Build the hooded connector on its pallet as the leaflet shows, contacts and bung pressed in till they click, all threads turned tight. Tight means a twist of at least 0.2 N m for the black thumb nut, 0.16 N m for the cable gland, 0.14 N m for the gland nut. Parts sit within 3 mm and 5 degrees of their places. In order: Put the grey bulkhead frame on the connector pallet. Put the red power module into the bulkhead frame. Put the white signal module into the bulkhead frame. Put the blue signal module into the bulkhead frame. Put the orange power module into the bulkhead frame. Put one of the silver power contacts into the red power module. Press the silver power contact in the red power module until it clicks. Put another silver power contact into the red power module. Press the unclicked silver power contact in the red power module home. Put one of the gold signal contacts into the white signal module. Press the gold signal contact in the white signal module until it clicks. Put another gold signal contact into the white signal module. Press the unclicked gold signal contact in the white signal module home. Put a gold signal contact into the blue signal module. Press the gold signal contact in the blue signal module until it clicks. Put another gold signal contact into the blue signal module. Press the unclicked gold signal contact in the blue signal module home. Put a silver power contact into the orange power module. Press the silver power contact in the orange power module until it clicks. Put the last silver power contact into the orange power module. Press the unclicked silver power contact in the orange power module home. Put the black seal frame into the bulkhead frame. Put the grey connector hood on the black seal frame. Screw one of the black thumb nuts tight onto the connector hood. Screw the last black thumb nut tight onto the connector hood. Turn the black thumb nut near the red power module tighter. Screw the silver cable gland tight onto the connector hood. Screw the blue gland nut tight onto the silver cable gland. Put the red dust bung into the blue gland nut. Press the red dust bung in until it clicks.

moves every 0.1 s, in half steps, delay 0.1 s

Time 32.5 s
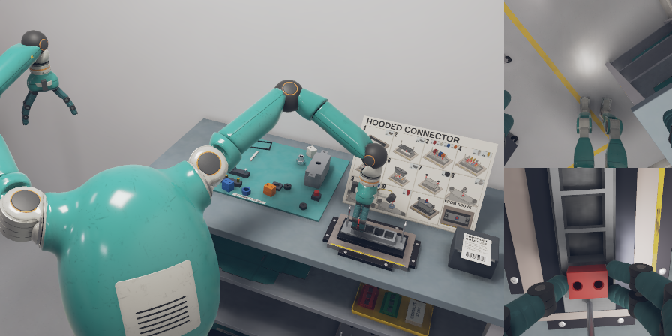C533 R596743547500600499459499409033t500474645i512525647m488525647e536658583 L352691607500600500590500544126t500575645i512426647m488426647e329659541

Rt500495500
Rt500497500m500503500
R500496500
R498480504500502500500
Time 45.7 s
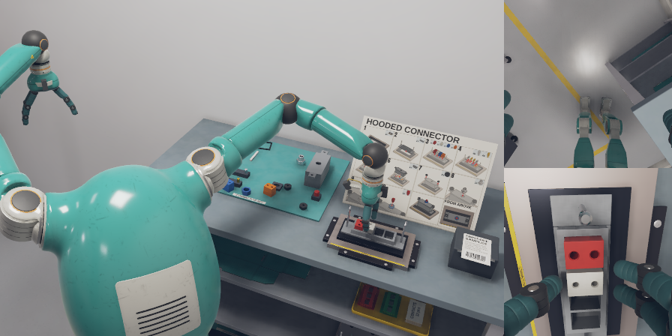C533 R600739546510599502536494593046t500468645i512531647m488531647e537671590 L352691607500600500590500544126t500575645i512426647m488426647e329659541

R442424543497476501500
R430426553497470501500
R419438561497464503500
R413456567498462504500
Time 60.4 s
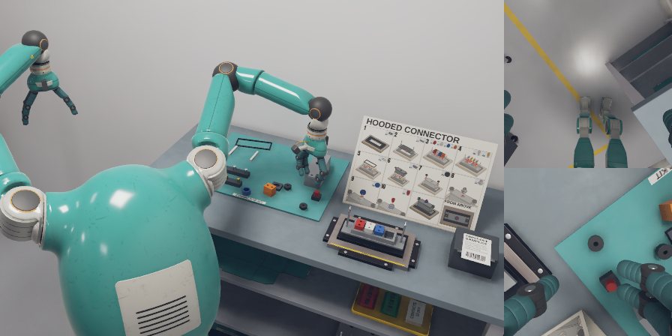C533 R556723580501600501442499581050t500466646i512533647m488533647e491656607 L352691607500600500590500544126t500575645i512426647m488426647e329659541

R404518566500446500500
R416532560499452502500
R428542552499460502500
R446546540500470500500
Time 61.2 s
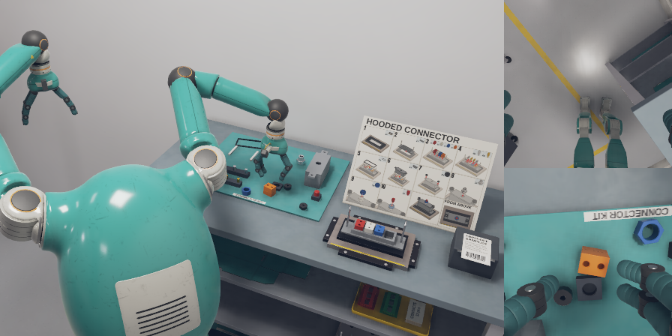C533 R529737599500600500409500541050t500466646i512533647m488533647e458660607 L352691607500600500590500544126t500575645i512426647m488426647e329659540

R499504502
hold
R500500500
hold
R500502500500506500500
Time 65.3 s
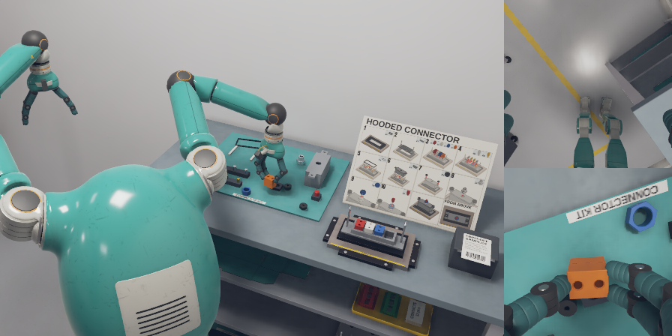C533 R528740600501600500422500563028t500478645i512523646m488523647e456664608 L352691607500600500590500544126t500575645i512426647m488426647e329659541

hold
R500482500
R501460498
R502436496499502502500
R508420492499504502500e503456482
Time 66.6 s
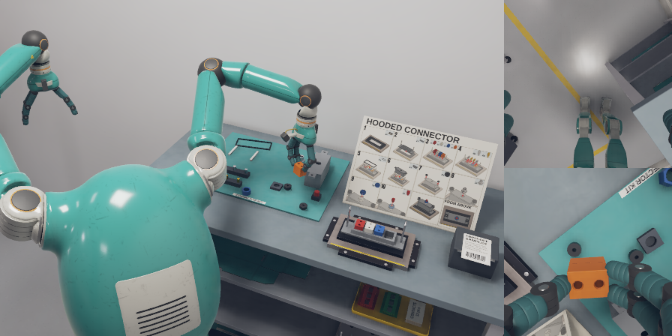C533 R553717582500600501450499586028t500478645i512523646m488523647e483652606 L352691607500600500590500544126t500575645i512426647m488426647e329659540

R587502439501538498500
R588500438500538500500
R588500438500538500500
R589502440500538500500
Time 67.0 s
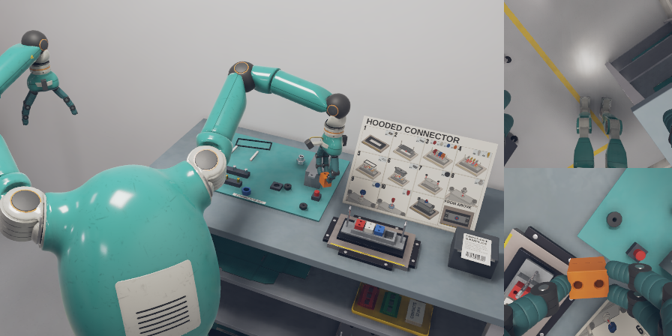C533 R574717567499600501479499598028t500478645i512523646m488523647e512654600 L352691607500600500590500544126t500575645i512426647m488426647e329659541

R586502441501538498500
R587502439501536498500
R588500438501536498500
R588502438500538500500
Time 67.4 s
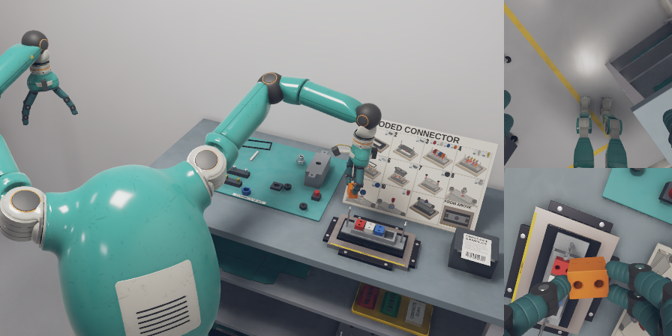C533 R591717556500600502504498600028t500478645i512523646m488523647e527658592 L352691607500600500590500544126t500575645i512426647m488426647e329659541

R587510439500538500500
R584520442500536500500
R567544455501528498500
R546566468501520498500
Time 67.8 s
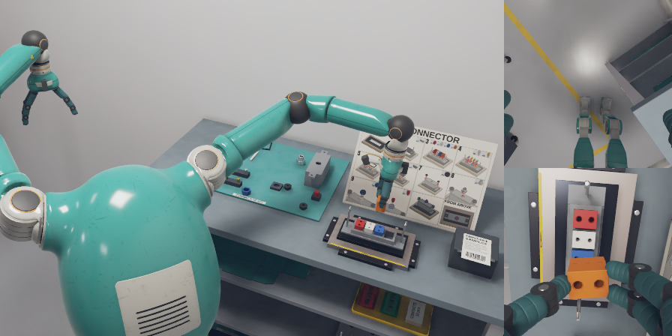C533 R609719543499600502531498595028t500478645i512523646m488523647e545667577 L352691607500600500590500544126t500575645i512426647m488426647e329659541

R524570484501512498500
R511562496
R502546501
R500532500
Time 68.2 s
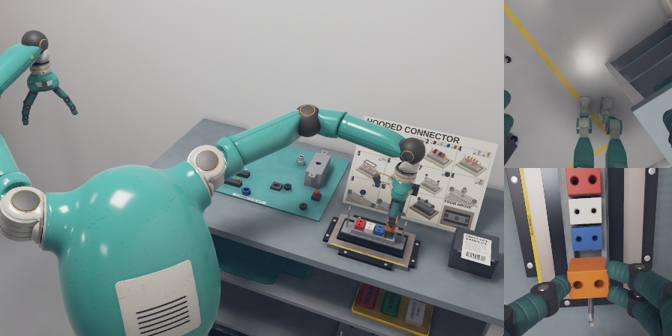C533 R616734538500600503541498591028t500478645i512523646m488523647e550672570 L352691607500600500590500544126t500575645i512426647m488426647e329659541

R500516500
hold
hold
hold
R500502500499500497500
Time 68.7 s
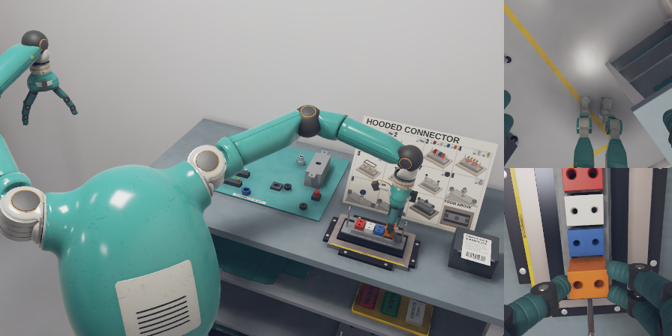C533 R616737538500600502541498591028t500478645i512523646m488523647e550672571 L352691607500600500590500544126t500575645i512426647m488426647e329659541

R500506500500500496500
R498508499
R500508500
R500510500
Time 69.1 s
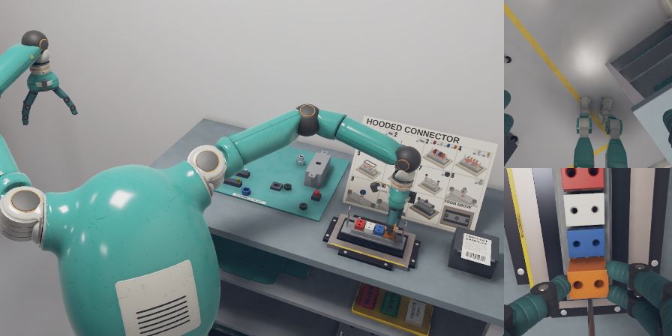C533 R616738538502600502541497591028t500478645i512523646m488523647e550671571 L352691607500600500590500544126t500575645i512426647m488426647e329659541

R500510500
R500512500t500525490i500478492m500478491
R500512500
R500512500
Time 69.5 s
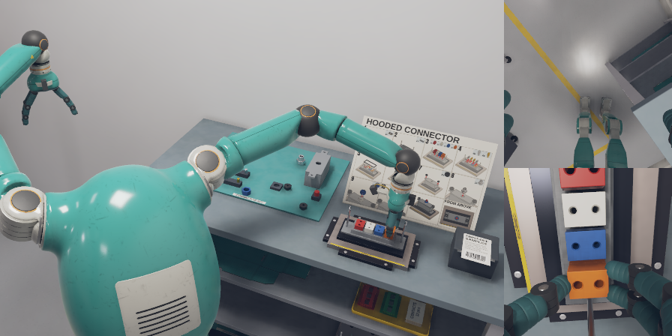C533 R616740538502600502541497591028t500478645i512522646m488522646e550672571 L352691607500600500590500544126t500575645i512426647m488426647e329659541

R500510500
R500510500
R500510500
R500508500
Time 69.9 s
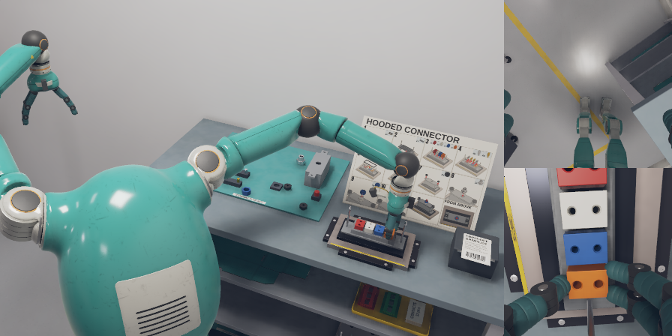C533 R616743538502600502541497591028t500477645i512522646m488522646e550672571 L352691607500600500590500544126t500575645i512426647m488426647e329659541

R500504500
R500504500
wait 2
Rt500513496i500489497m500489497
R500502500t500499500i500499500m500499500
Rt500499500i500501500m500501500
Rt500498500i500503500m500503500
Rt500497500i500504500m500504500
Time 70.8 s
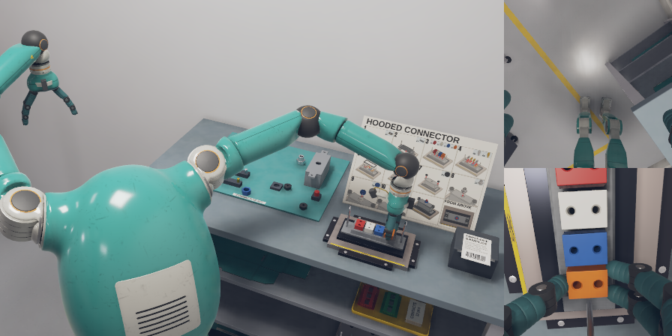C533 R616743538502600502541497591031t500475645i512523647m488523647e550672571 L352691607500600500590500544126t500575645i512426647m488426647e329659541

Rt500494500i500506500m500506500
Ri500504500m500504500
hold
R498496499i500501500
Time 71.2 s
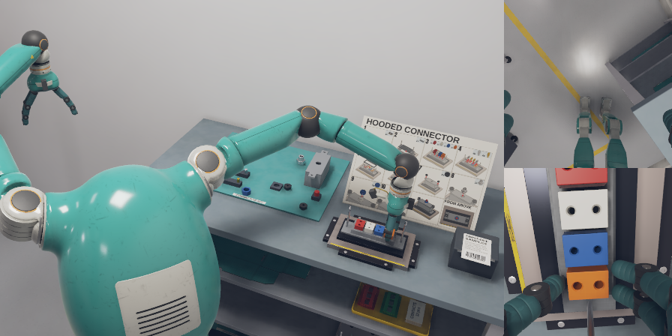C533 R616744538502600502541497591042t500470645i512529647m488529647e550672571 L352691607500600500590500544126t500575645i512426647m488426647e329659541

R494482504
R486464512t500504500i500496500m500496500
R475442522t500511500i500490500m500495500
R461426531t500510500i500495500m500495500
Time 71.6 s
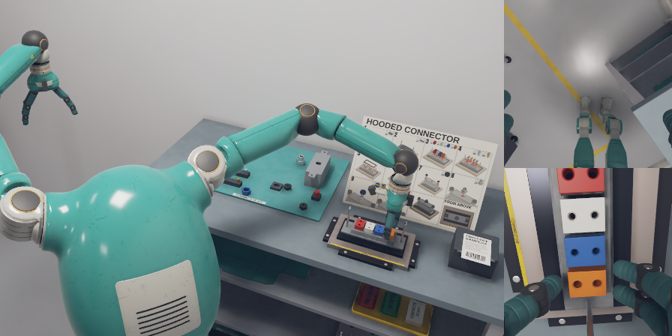C533 R615740539502600502541497591042t500470645i512529647m488529647e549670573 L352691607500600500590500544126t500575645i512426647m488426647e329659541

R444422545t500505500i500495500m500495500
R427428558t500502500i500496500m500495500
R416448569i500499500m500499500
R409468574499502502500t500506499i500497499m500497499
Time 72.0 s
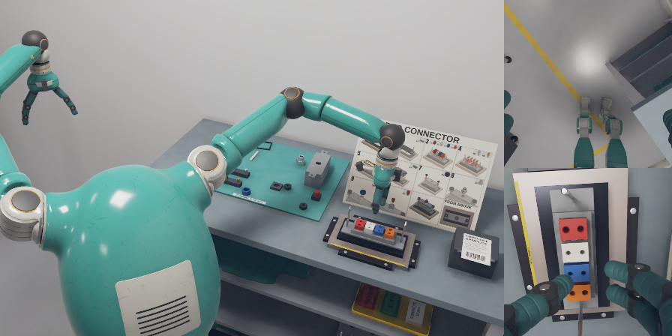C533 R603724549503600502541497591026t500479645i512521647m488522647e537662584 L352691607500600500590500544126t500575645i512426647m488426647e329659541

R404486576t500501500i500499500m500498500
R404496576t500503499i500497499m500497499e399472553
R404500576498500504500t500498500i500499500m500499500e398480545
R403500578e393490541
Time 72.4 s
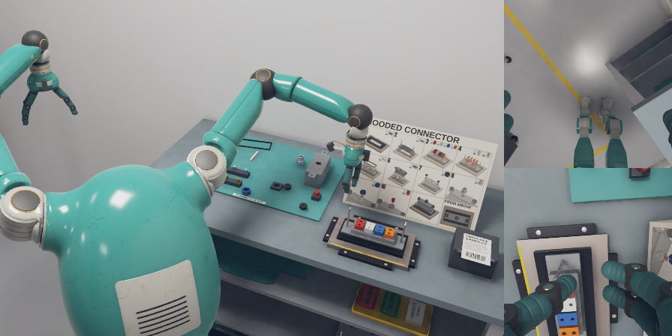C533 R583720565503600502541497591021t500482645i512519646m488520646e516655598 L352691607500600500590500544126t500575645i512426647m488426647e329659541

R403500580e388500537
R403498578499502502500e388502528
R404498576
R404498576
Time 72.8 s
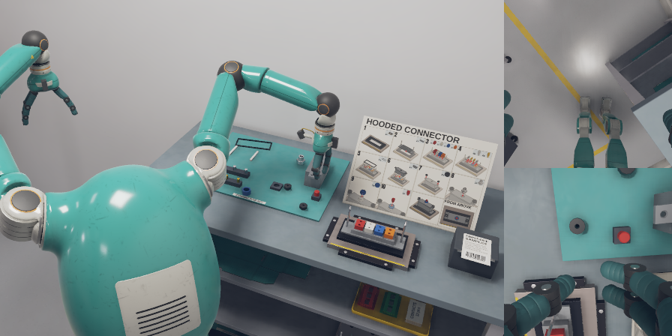C533 R562720582502600501542498591022t500480645i512519646m488520646e492654606 L352691607500600500590500544126t500575645i512426647m488426647e329659541

R403500578
R403498578
R406500577499502502500e402522491
R404504576e405522483
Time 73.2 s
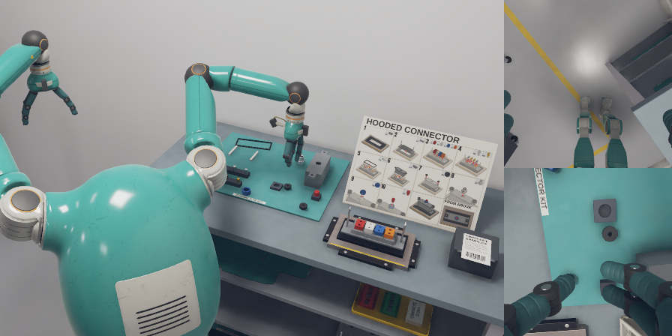C533 R539720601501600501542499591022t500480645i512519646m488520646e462660608 L352691607500600500590500544126t500575645i512426647m488426647e329659541

R406514577e412530482
R409528574e423538482
R420548564e436544486
R434560552e451542488
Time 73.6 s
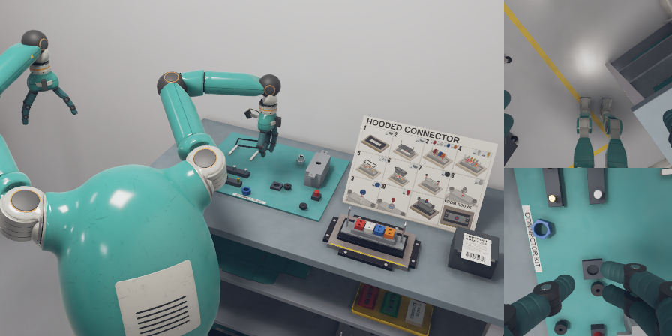C533 R521724615501600500543500590022t500480645i512519646m488520646e447665605 L352691607500600500590500544126t500575645i512426647m488426647e329659540

R454560537501502503500e467542495
R469554526e481534498
R482544516
R489528511
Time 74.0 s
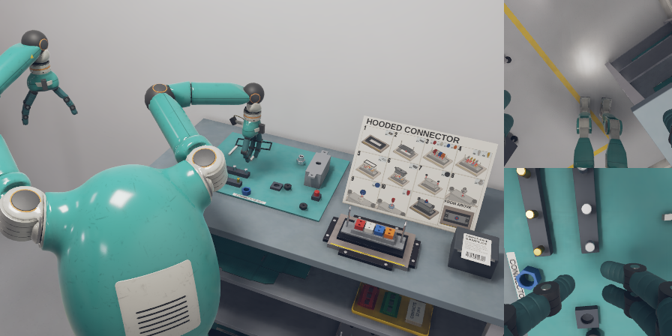C533 R510736624500600500544500590022t500480645i512519646m488520646e439675604 L352691607500600500590500544126t500575645i512426647m488426647e329659541

R494514504
hold
hold
hold
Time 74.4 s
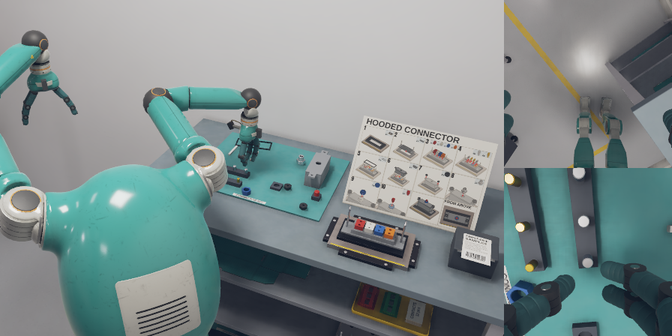C533 R509740625500600500544500590022t500480645i512519646m488520646e438677604 L352691607500600500590500544126t500575645i512426647m488426647e329659541

R500512500
R500524500
R501534498
R502536501
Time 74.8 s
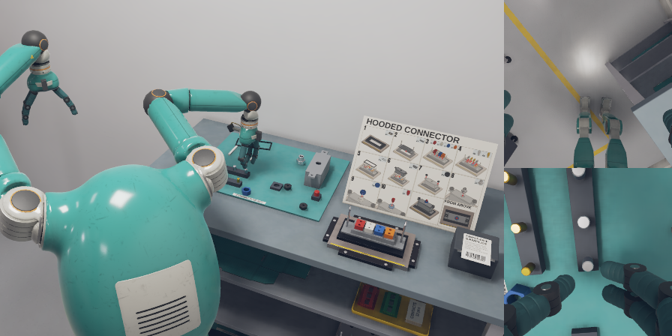C533 R509745625500600500544500590022t500480645i512519646m488520646e438679604 L352691607500600500590500544126t500575645i512426647m488426647e329659541

R502530501
R500520500
hold
hold
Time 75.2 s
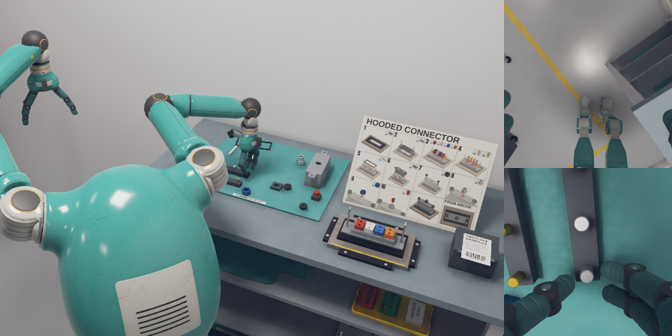C533 R509749625500600500544500590022t500480645i512519646m488520646e438682605 L352691607500600500590500544126t500575645i512426647m488426647e329659541

R500500500
Rt500504500i500496500m500496500
hold
Rt500504500i500496500m500496500
Rt500504500i500496500m500496500
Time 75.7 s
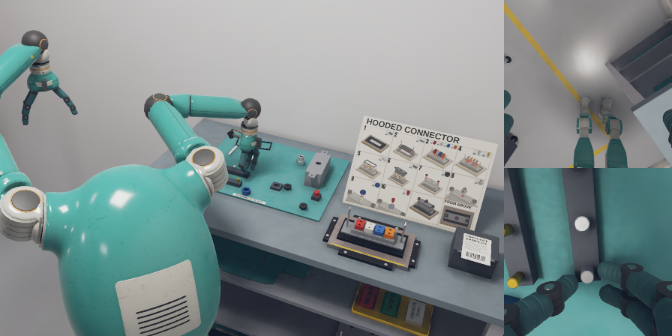C533 R509749625500600500544500590015t500484645i512515646m488516646e438682605 L352691607500600500590500544126t500575645i512426647m488426647e329659541

Rt500504500i500496500m500496500
Rt500504500i500496500m500496500
Rt500504500i500496500m500496500
Rt500499500i500498500m500496500
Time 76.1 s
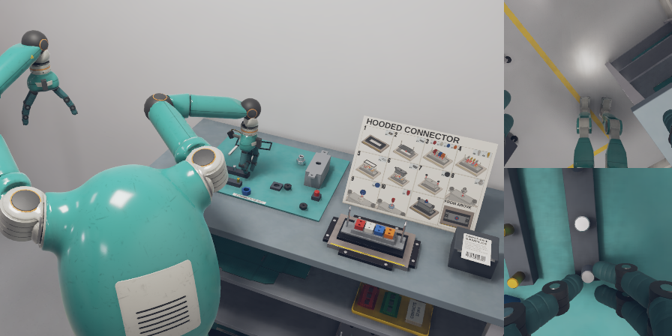C533 R509749625500600500544500590007t500488645i512512647m488512646e438682605 L352691607500600500590500544126t500575645i512426647m488426647e329659541

Ri500501500m500496500
Rm500496500
Rm500496500
Rm500496500
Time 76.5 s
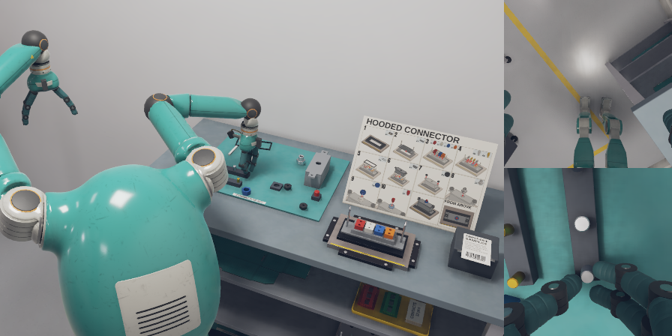C533 R509749625500600500544500590007t500486645i512513647m488507646e438682605 L352691607500600500590500544126t500575645i512426647m488426647e329659541

Rt500505499i500496499m500498499
Rt500503500i500496500m500498500
Rt500504500i500495500
Rt500503499i500497499m500498500
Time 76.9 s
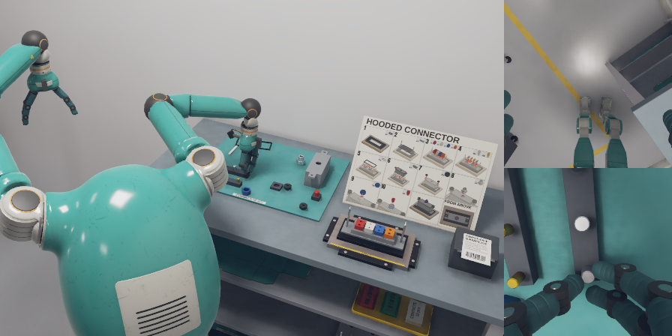C533 R509749625500600500544500590003t500488645i512511647m488505646e438682605 L352691607500600500590500544126t500575645i512426647m488426647e329659541

Rt500508496i500493496m500494497
Rt500512494i500490495m500491496
Rm500493496
Ri500488495m500494497
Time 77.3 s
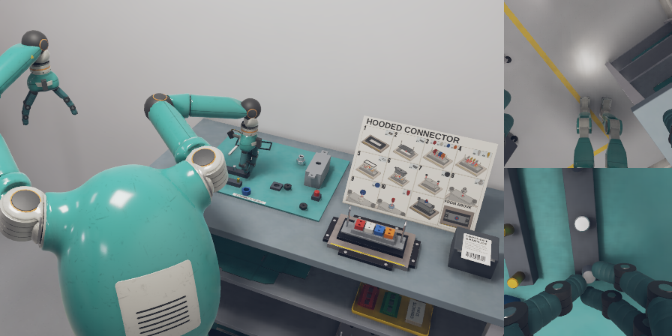C533 R509749625500600500544500590000t500490644i512511647m488500644e438682605 L352691607500600500590500544126t500575645i512426647m488426647e329659541

hold
hold
R500496500
R500490500
R500482500
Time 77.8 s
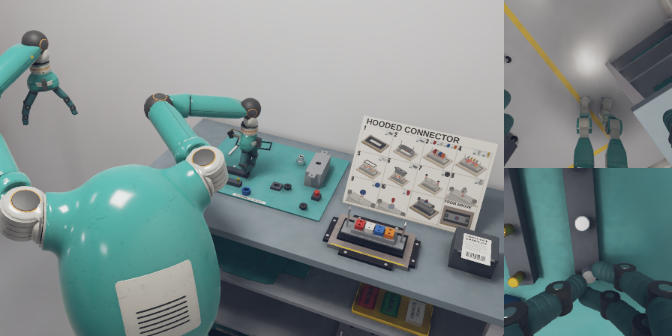C533 R509749625500600500544500590000t500490644i512511646m488499643e438682605 L352691607500600500590500544126t500575645i512426647m488426647e329659541

R500476500
R500474500
R500476500
R500484500
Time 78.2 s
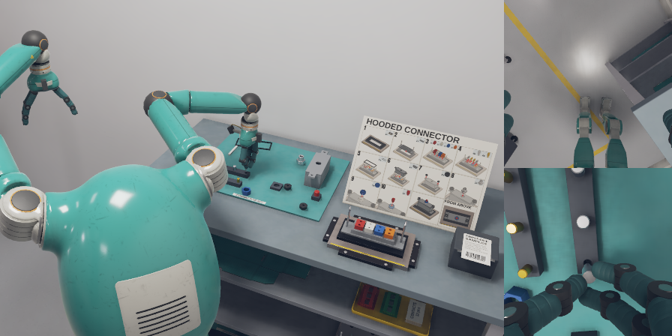C533 R509744625500600500544500590000t500490644i512511646m488499643e438680604 L352691607500600500590500544126t500575645i512426647m488426647e329659541

hold
hold
hold
R500482500
R500462500
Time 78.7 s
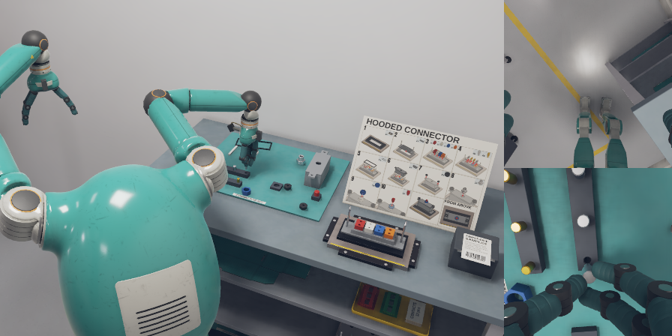C533 R509742625500600500544500590000t500490644i512511646m488499643e438678604 L352691607500600500590500544126t500575645i512426647m488426647e329659541

R500436500e502458490
R502420496e503452488
R514412487e513446490
R530418471e524446495
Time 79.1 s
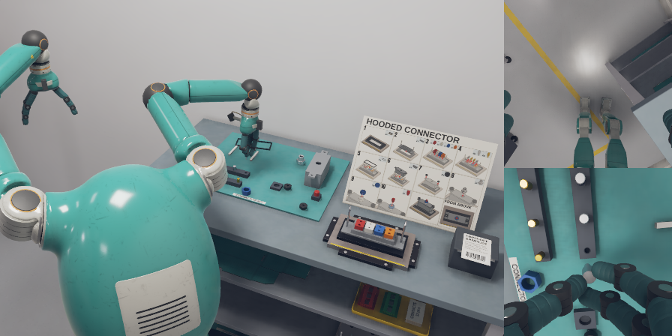C533 R509728624500600500544500590000t500490644i512511646m488499643e439668602 L352691607500600500590500544126t500575645i512426647m488426647e329659541

R553448453500498500500e538452503
R571482435
R581498428502500501500
R582502426503500499500
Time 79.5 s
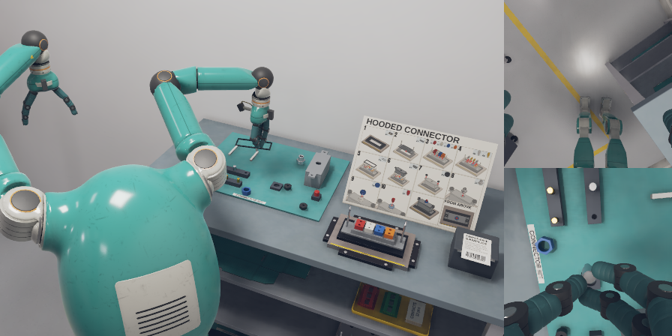C533 R519718615500600501543499590000t500490644i512511646m488499643e446661603 L352691607500600500590500544126t500575645i512426647m488426647e329659540

R580502425
R580500425500498500500e586466508
R582500426502498501500t500509496i500487494
R582502426
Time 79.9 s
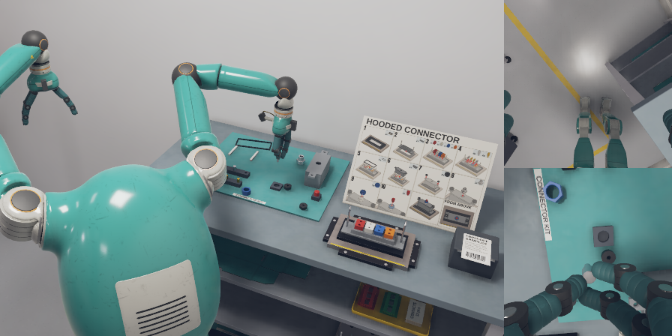C533 R539718597499600503542498591000t500490644i512511646m488499643e469653606 L352691607500600500590500544126t500575645i512426647m488426647e329659541

R581500424503500499500
R580500425
R580502425501500498500
R582502426501498498500e602486476
